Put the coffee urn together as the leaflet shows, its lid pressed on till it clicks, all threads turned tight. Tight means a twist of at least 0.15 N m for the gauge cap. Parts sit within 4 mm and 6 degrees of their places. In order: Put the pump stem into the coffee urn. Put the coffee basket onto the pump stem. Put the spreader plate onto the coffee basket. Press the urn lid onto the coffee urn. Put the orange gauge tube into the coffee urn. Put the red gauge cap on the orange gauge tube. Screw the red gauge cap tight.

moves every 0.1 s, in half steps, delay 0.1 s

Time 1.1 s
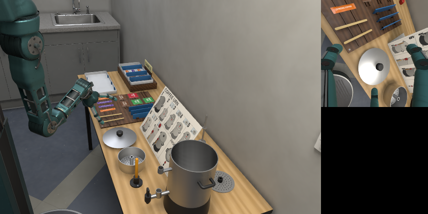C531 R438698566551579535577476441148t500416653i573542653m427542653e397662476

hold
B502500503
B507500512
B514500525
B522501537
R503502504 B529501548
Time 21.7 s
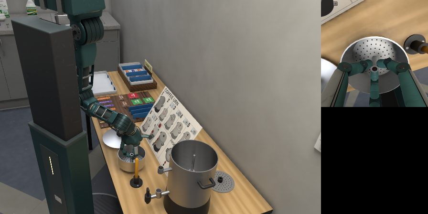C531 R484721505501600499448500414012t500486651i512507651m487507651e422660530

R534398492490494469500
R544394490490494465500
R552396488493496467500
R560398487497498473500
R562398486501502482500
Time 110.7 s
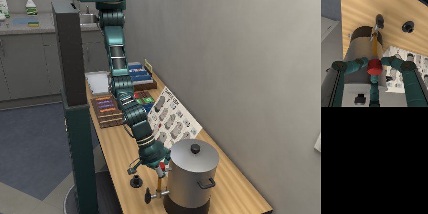C531 R516675437533589531473477594031t500477652i521512652m479512652e473627498

R500498500500500500500t500507497i488493494m512493494
Ri489494495m510494495
Rt500506498i490494496m509495496
R498498502500526500500
R496500504500572500500
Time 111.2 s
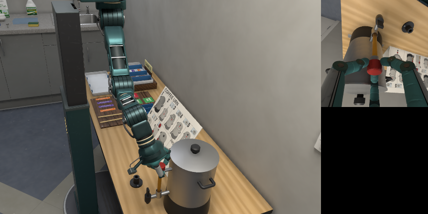C531 R516675437533589531475477594029t500478651i520512652m480512652e473627498

R497500508500604500500
R499500510500614500500t500505498i491495496m509495496
R501500510502616500500t500505498m508495496
R501500510502618500500t500505498i493496497m507496497
R503500508500616500500t500503499i496498499m504498499
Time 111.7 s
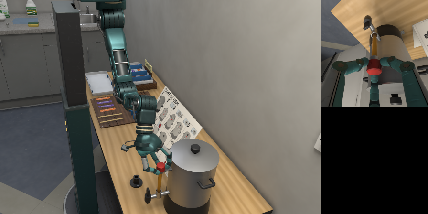C531 R516675437544589490563477574029t500477652i520511652m480512652e475641512

R505500508500616500500t500501500i500500501m501500500
R502498506500564500500t500499500i501500500m499500500
R498498500502472500500t500498500i501501500
R496500494502408500500t500498499i502501499m499501499
R493500492500386500500t500498500i503502500m498501500
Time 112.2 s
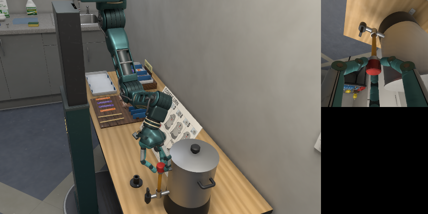C531 R516675438537589474587477543033t500475652i521512652m478513653e481641515

R495498492500382498500t500497500i504502500m496502500
R499498490500384498500
R503498490498384498500t500501500i499500500m501499500
R503500492498384498500t500508498i490494497m511494496
R502498494498436498500t500501500i498499500m502499500
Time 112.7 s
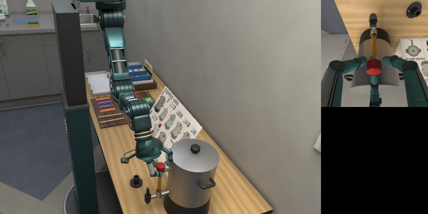C531 R516675437541589521502477597038t500473652i524514652m476514653e473635505

R498498502498528500500t500502500i497498499m503498499
R497498508498592500500t500509497i486492494m513492494
R497500512500614500500t500519492i476486486m524486486
R501500510500618500500t500519490i476486485m525485484
R503500508500618500500t500517492i480489489m522487487
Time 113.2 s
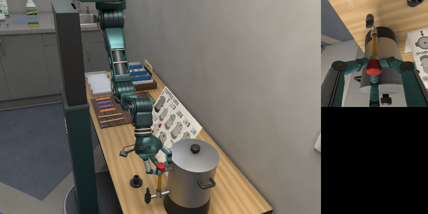C531 R516675437546589500546477586027t500477651i518510651m481511651e474639510

R503498508500616500500t500508496i490494495m511493494
R505498508500616500500t500499500i500500501m499500500
R502498504500564500500t500498500i501501500
R496498498502472500500t500498500i501501500m499501500
R494500494502408500500t500498500i502501500m499501500
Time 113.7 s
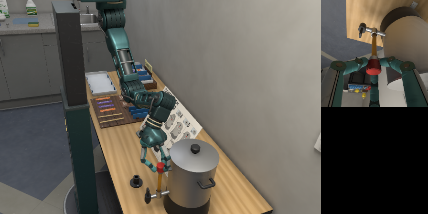C531 R516675438531589467593477527031t500475651i519511651m479512652e483640515

R493498492500386500500t500498500i502501500m498501500
R495498492500384500500i502501500m498501500
R497500492500382498500
R501500492500384498500t500502501i499499501
R505498492498384498500
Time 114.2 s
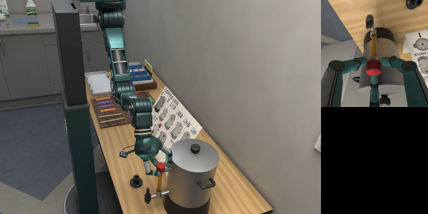C531 R515675437544589512523476594037t500473651i522513651m476514652e474638509

R504498494498436498500t500503501
R498498500498528498500t500502499i497498499m504498499
R497500508498592500500t500509496i487492494m513492495
R499500514498614500500t500516493i478487488m522487489
R503498510500618500500t500516492i478487487m523487487
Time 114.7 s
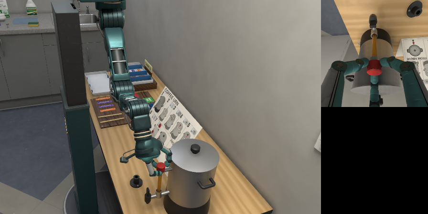C531 R515675437544589510526477594029t500477651i518511651m479512651e473636506

R505498508500618500500t500516493i481489489m521488489
R505498508500618500500t500508497i490494495m511494495
R506498506500618500500t500499500i500500501m499500500
R502498504500564500500t500499500i501501500
R498498498500472500500t500498500i501501500m499501500
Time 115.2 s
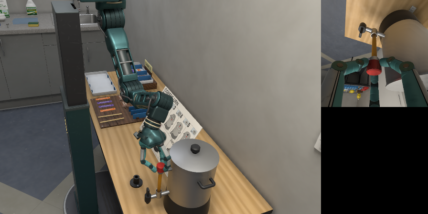C531 R516675438530589466594477524030t500476651i519511652m478513652e482641515

R494500494502408500500t500498500i502501500m498501500
R493500492500386500500t500498500i502501500m498501500
R495500492500384500500i502501500
R499500492500384500500i503502500
R503498492500384498500t500503501i499500501m503498501
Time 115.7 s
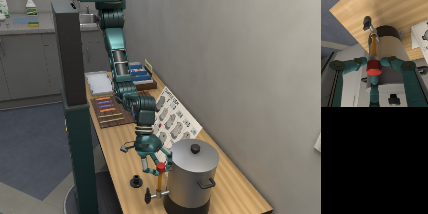C531 R515675437545589502543477587036t500473651i521512651m476514652e475640511

R503500492500384498500t500503501
R500498496498436498500t500503501
R498498502498528500500t500505498i492496497m508496497
R497500510498592500500t500511495i484491492m516491492
R499500512498614500500t500500501i499499500m502499499
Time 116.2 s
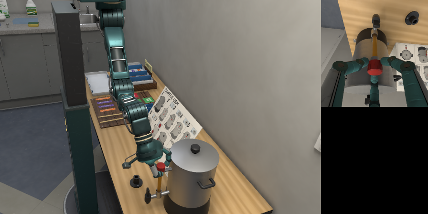C531 R516675437541589519506476597031t500478652i520512652m479512653e473632502

R501500512500616500500t500499501
R503500510500616500500
R503502508502616500500t500494500i506504500m495503500
R506500506502616500500t500493500
R504498502500566502500t500494499i505503500m495503499
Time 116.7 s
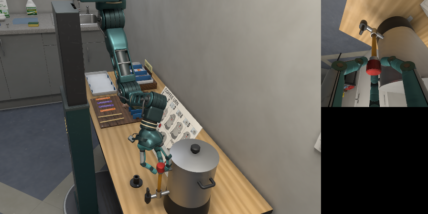C531 R516675438536589472588477540037t500472653i523513652m476514653e479642515

R498498496500474502500t500499500m498501500
R493500492502406500500t500501500
R491500493500386498500
R493498492500384498500
R499498492500384498500
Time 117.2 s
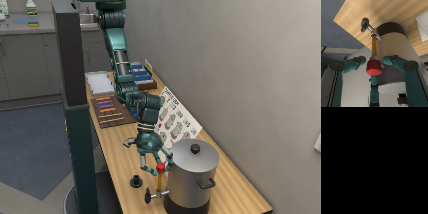C531 R515675437544589492561477575044t500470653i526515653m473515653e477641513

R503498490498382498500t500506500i496497500m505497500
R505500492498384498500
R502500496498436498500t500506500i495497500
R498498502498528500500t500504499i496498499m504498499
R497500510500592500500t500508497i490494496m510494496
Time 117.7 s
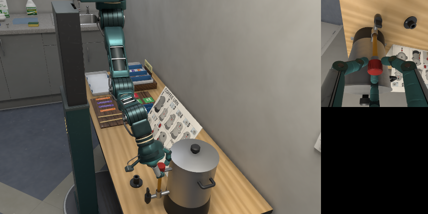C531 R516675436537589526488476596033t500476653i522513653m478513653e473630500

R499498512498614500500t500500499i498499500m502499500
R501498510500616500500m501499500
R503500510500616500500t500501500
R503502508500618500500t500495500i506503500m496503500
R504502506500616502500t500494500m494503500
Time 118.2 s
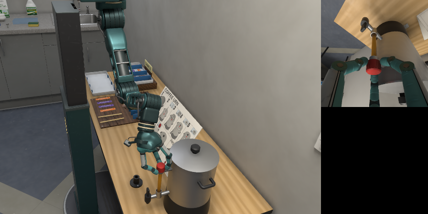C531 R516675438541589480578477559032t500475653i520512653m479512653e477642514

R502500502t500494500
R500498496500474500500t500498500
R493500492502406500500t500501500
R491498491502384500500m501500500
R493498490500384498500
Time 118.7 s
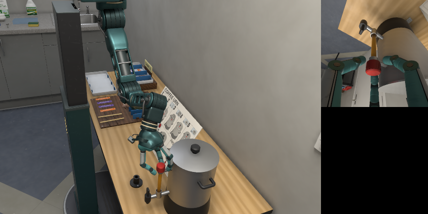C531 R516675437541590483576477561044t500470653i526515653m473515653e479641515

R499498492498384498500
R503498492498384498500t500505500i496497500m505497500
R505498492500384498500
R504498494500410498500t500505500i496497500m505497500
R500498496498456498500t500503499i496498499m504498499
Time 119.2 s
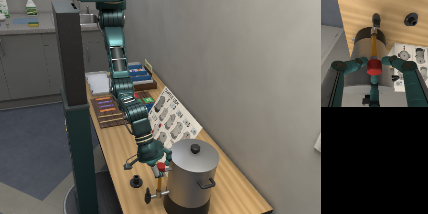C531 R516675437536589528483476596035t500475653i523513653m478513653e473631501

Rt500508496i490494495m510494495
Rt500501500i498499500m501499500
Rm501499500
R498498502500526500500t500503499i495497498m506497498
R496500506500572500500t500508497i489494495m512493495
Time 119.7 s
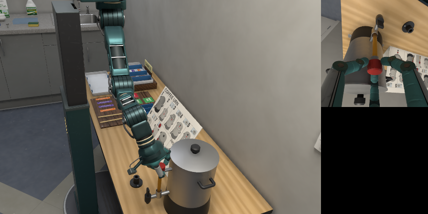C531 R516675436534589531475477594031t500477652i521512653m479512653e473627498

R497500508500604500500t500507497i490494495m511494495
R499500510500614500500t500505498i493496497m509495496
R501500510500616500500t500504499i495497498m507496497
R503500510502616500500t500503499i496498499
R505500510502616500500t500502499i498499499m503498498
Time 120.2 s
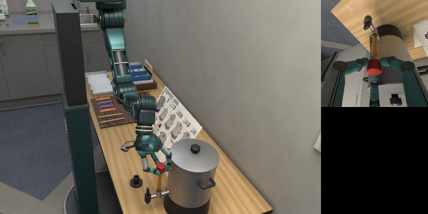C531 R516675437545589489564477574029t500477652i520511652m480512653e475641512

R507500508502616500500t500501500i499500500m501500500
R502498506500564502500t500499500i501500500m499500500
R498498500500472502500t500498500i501501500m499501500
R496500494502408500500i502501500m499501500
R493500492502386498500t500498500i503502500m498501500
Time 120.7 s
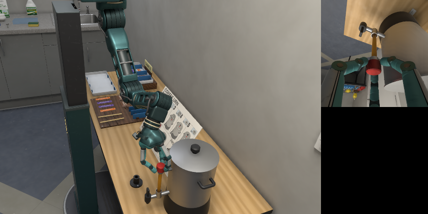C531 R516675438536589473587478544033t500475652i521512652m478513653e481641516

R495500492500384500500t500497500i503502500m497502500
R499500490500384500500
R503498492500384498500t500501500i499500500m503498499
R505498492500384498500t500509497i490494496m513493495
R502498496498436498500t500502500i499500500m503498499
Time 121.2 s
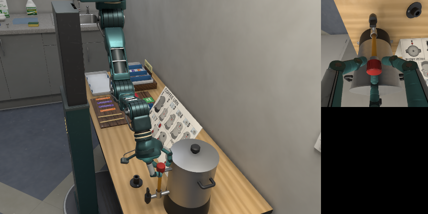C531 R516675437540589521503476597037t500473652i523513652m477513653e473635505

R498498502498528498500t500502500i498499500m503498499
R494498506498592500500t500508497i488493495m513493494
R497498510500614500500t500517492i478487488m523487487
R501500510500616500500t500518492i479488488m524486486
R503500508500616500500t500516493i483490491m521488488
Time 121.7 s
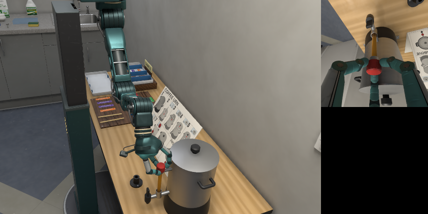C531 R516675437546589499546477586027t500477651i518510650m481511652e474639510

R503498508500616500500t500508497i491495496m511494495
R505498508502616500500t500499500i500500501m499500500
R502498504500566500500i501500500
R498498498500474500500t500498500i501501500m499501500
R494500494502406500500t500498500i502501500m499501500
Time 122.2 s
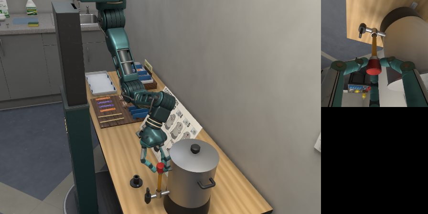C531 R516675438531589467594478527031t500475652i519511651m479512652e483640515

R493500492502384500500t500498500i503501500m498501500
R495500492500384498500t500498500
R499498490500384498500t500499500
R501498492498384498500t500503501i499499502m503498500
R503498492498384498500
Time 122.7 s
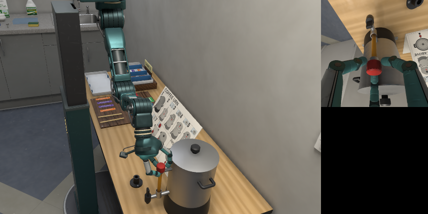C531 R516675437544589512524476594036t500472652i522513651m477513652e474638509

R502500496498436498500t500504500i498499501
R498498502500528498500t500505498i494496497m507496497
R497500508500592500500t500501500i498499499m501499500
R499498510498614500500
R501498510500616500500m502499499
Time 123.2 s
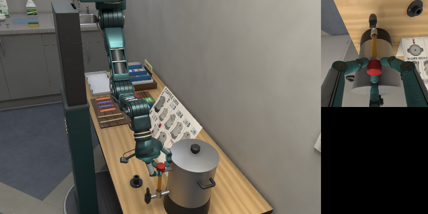C531 R516675437544589509527477594032t500476652i520512652m478512653e473636506

R503500508500616500500
R504502506500616500500t500496499i505503500m497502499
R506502506500618500500t500494499i506503500m495503499
R502500502500566502500t500494499m495503499
R498498496500472502500t500498500m497502500
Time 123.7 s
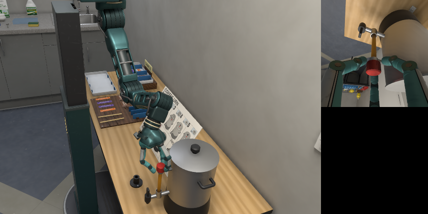C531 R516675438530589466594477524041t500471652i524514652m475514652e482641516

R493498492502406500500m499500500
R491498491502386498500
R493498490500384498500
R499500492498384498500
R503500492498384500500t500505500i496498500m503498500
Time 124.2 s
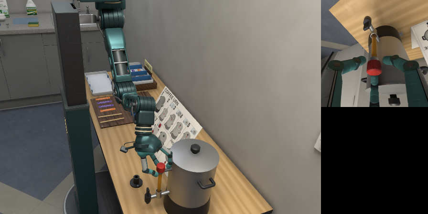C531 R515675437545589502543476587044t500470652i526515652m474515652e475640511

R503498492498384500500
R504498494500410498500t500505500i496498500m503498501
R502498496498456498500t500503500i497498500m503498500
Rt500499500i500500501m501499500
Rt500505498i493496497m506497497
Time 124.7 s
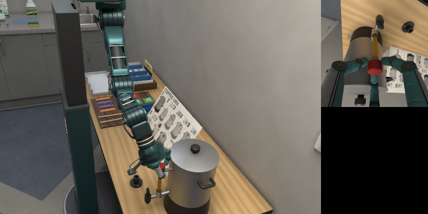C531 R516675436533589531473477594034t500476652i522513652m478513652e473627498

R498498502500500500500t500511496i486492493m513493494
Rt500516493i480489489m519489490
R500500500
R498498502500520500500t500512494i483490491m516491491
R496498504500552500500t500511495i484491492m516491492
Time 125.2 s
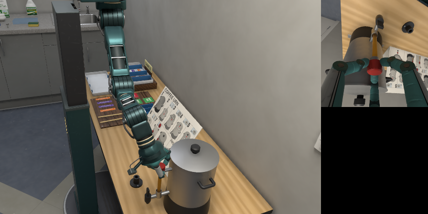C531 R516675437533589531475477594028t500479651i519511651m480511651e473627498

R496498506500576500500
R496498506500584500500
R498498506500584500500
R499498508502586498500
R501498508502586498500t500506498i492495497m508495497
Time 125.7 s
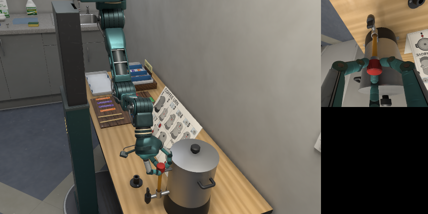C531 R516675437545589501542478588028t500478651i519511651m480511651e474639510

R501498508500584500500t500501500i500500501m501500500
Rt500499500i501500500m499500500
R498500500500480500500t500499499i501501499m499500499
R498502494502432500500t500499499i502501499m499501499
R497500492502416500500t500498499i503502500m498501499
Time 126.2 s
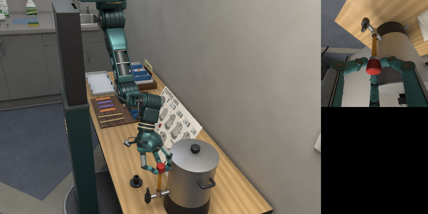C531 R516675437543589488565478572032t500476651i520512651m478513652e477642514

R497498492500416498500t500498500
R500498494500416498500
R502498496500416500500t500501501i498499501m497501501
R504500496498416500500
R502500496t500502501
